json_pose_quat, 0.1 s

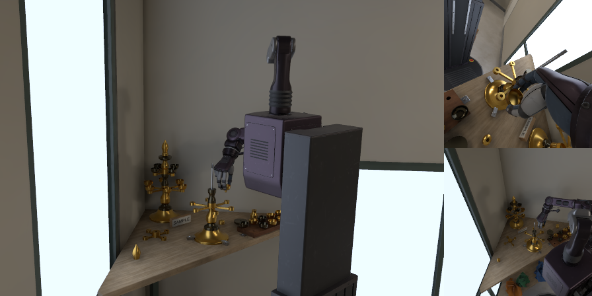R 473 -208 191, 0 -1 -100, -29 96 -1, 31, tips 13 17 104, 20 60 105, 5 61 105, -9 36 47, -18 35 43. Base. Camera -804 1033 704, 71 -68 -20, -69 -73 2
{"arm": {"position": [0.473, -0.208, 0.191], "rotation": [0.002, 0.145, -0.989, 0.003], "gripper": 0.031, "thumb": [0.013, 0.017, 0.104], "index": [0.020, 0.060, 0.105], "middle": [0.005, 0.061, 0.105], "ring": [-0.009, 0.036, 0.047], "little": [-0.018, 0.035, 0.043]}, "base": [0.000, 0.000, 0.000]}

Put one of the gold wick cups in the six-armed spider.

{"arm": {"position": [0.504, -0.163, 0.202], "rotation": [-0.001, 0.085, -0.996, 0.005], "gripper": 0.016, "thumb": [0.014, 0.030, 0.101], "index": [0.019, 0.054, 0.104], "middle": [0.005, 0.055, 0.103]}}
